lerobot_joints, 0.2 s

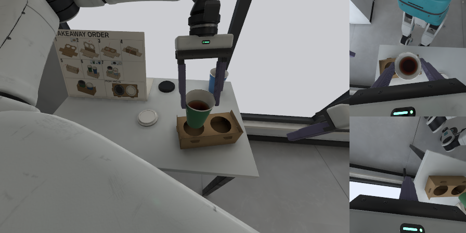R joints 91 51 -86 102 -86 78 -161, 500 -189 110, 14 24 -96, -54 83 13, 0. L joints 113 35 -104 91 134 -89 90, 401 106 201, -34 -25 -91, -59 80 0, 86. Torso joints 288. Base. Head 30 52. Camera 135 38 470, 54 31 -79, 50 -87 0
{"right_j1.pos": 90.5, "right_j2.pos": 51.3, "right_j3.pos": -85.9, "right_j4.pos": 102.2, "right_j5.pos": -86.4, "right_j6.pos": 78.4, "right_j7.pos": -161.0, "right_grip.pos": 0, "left_j1.pos": 113.3, "left_j2.pos": 34.6, "left_j3.pos": -104.2, "left_j4.pos": 91.1, "left_j5.pos": 133.7, "left_j6.pos": -89.3, "left_j7.pos": 90.2, "left_grip.pos": 68, "t1.pos": 287.9, "forward.pos": 0.0, "left.pos": 0.0, "turn_left.pos": 0.0, "pan.pos": 30.0, "tilt.pos": 51.8}

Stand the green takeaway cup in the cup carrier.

{"right_j1.pos": 90.5, "right_j2.pos": 51.3, "right_j3.pos": -85.9, "right_j4.pos": 102.2, "right_j5.pos": -86.4, "right_j6.pos": 78.4, "right_j7.pos": -161.0, "right_grip.pos": 0, "left_j1.pos": 111.9, "left_j2.pos": 34.9, "left_j3.pos": -104.5, "left_j4.pos": 92.1, "left_j5.pos": 132.6, "left_j6.pos": -87.8, "left_j7.pos": 90.2, "left_grip.pos": 65, "t1.pos": 288.0, "forward.pos": -0.2, "left.pos": 0.0, "turn_left.pos": 0.0, "pan.pos": 29.9, "tilt.pos": 51.8}
